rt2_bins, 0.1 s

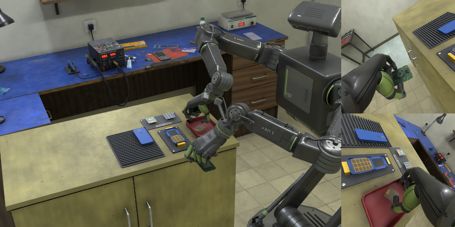R 462 -149 32, 1 2 -100, 58 -82 -1, 24, tips 16 19 107, 16 74 108, 6 44 74, -10 41 63, -22 39 57. L 578 124 57, 0 -23 -97, -100 3 0, 24, tips 17 -20 107, 17 -73 108, 6 -45 64, -10 -42 57, -22 -41 52. Base. Camera 1102 1204 918, -32 -81 -49, -92 39 -5

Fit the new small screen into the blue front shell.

0 138 119 130 130 127 142 190 128 128 128 128 128 128 128 128 128 128 128 128 128 128 129 128 128 128 128 128 128 231 128 128 128 128 128 128 128 128 128 128 128 128 128 128 128 128 128 128
